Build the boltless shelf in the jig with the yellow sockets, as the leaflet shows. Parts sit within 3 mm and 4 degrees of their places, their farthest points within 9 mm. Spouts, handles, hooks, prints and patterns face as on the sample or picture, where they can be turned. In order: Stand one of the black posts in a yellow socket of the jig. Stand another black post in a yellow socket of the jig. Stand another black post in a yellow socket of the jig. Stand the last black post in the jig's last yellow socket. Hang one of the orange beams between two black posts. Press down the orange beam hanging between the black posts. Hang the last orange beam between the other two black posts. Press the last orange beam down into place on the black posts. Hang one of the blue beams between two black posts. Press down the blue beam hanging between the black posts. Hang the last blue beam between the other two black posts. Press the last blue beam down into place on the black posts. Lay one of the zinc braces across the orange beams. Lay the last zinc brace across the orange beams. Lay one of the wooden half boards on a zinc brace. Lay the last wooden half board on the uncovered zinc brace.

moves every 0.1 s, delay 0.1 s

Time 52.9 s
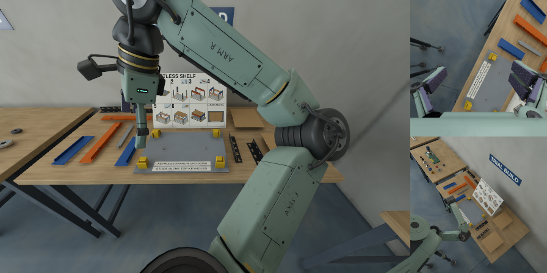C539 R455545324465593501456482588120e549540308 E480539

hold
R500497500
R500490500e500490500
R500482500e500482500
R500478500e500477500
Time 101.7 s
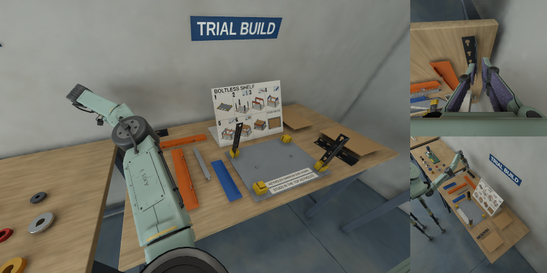C539 R405603405541584535465479591013e451558329 E480539

hold
hold
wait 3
R500499499
hold
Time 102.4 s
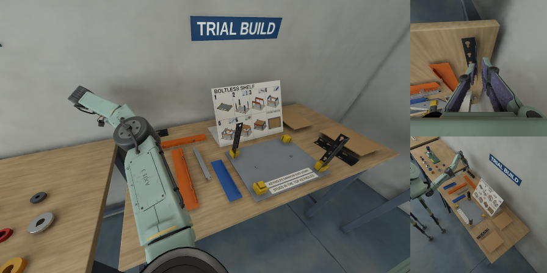C539 R405604405541584535465479591013e452558329 E480539

hold
hold
R500506501
R501511503
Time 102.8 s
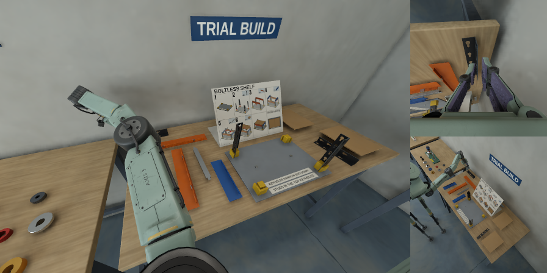C539 R405604405541584535465479591013e452558329 E480539

R502517504
R503519504
R503520503
R502517503
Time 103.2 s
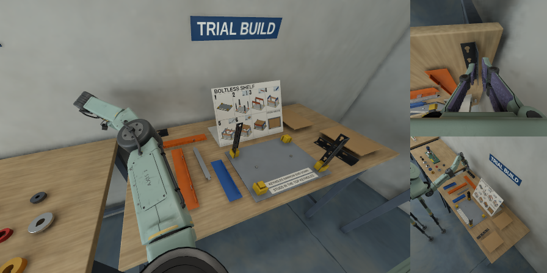C539 R406612406541584535465479591013e453562330 E480539

R502512502
R501507501
hold
R500501500
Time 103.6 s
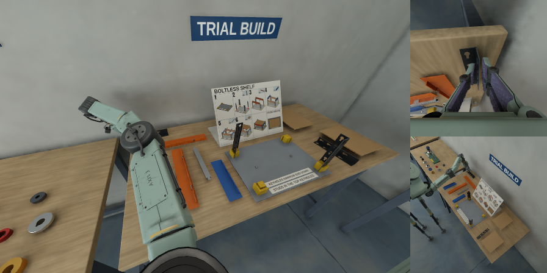C539 R406615407541584535465479591013e453563331 E480539

hold
hold
R500500500500500500487
hold
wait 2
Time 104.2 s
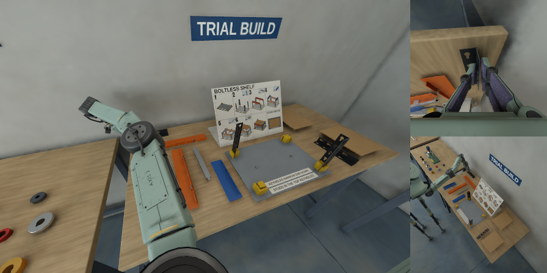C539 R406615407541584535465479591005e453564331 E480539

hold
hold
hold
hold
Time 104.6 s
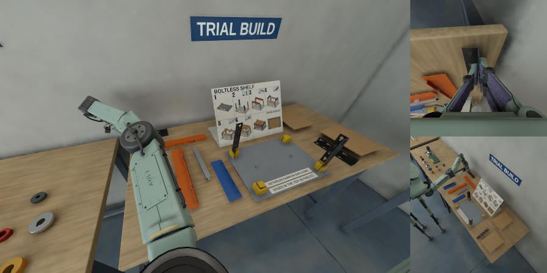C539 R406614407541584535465479591002e453563331 E480539

R499504501500500501500
hold
hold
R499501501
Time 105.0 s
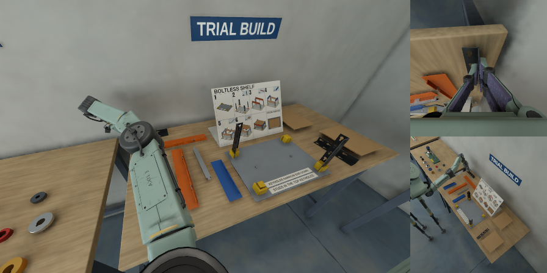C539 R406614407541584534465480592002e452563331 E480539

R499497501
R500488501
R502478500
R506470500
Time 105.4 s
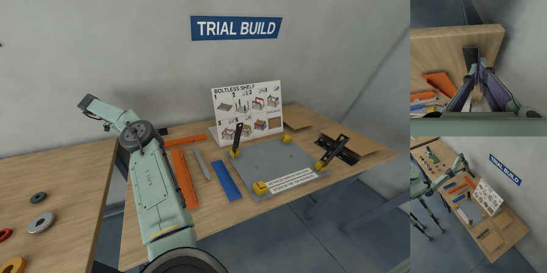C539 R406611407540585534465479591002e453562330 E480539

R512468499
R523470499
R534473498
R545477498499501500500
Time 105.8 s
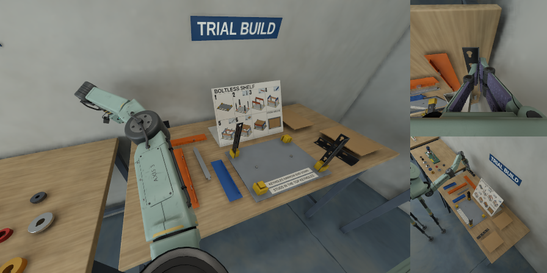C539 R413599406540585535465479591002e459555331 E480539

R550481496499502501500
R551484493498504503500
R552486489497506505500
R552488484495509509500
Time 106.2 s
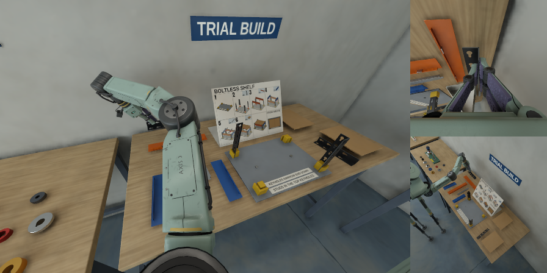C539 R433592404538586533469479593002e481547334 E480539

R551491479494512513500
R550491478494514517500
R549491478495516519500
R551489480496518521500
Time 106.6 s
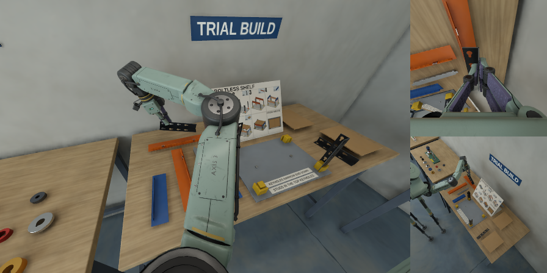C539 R453588396524595522489481597002e508542331 E480539

R551488483497519522500e568510476
R550487488499520523500e565516473
R550486493501520523500e560516469
R551484498503519522500e555517466
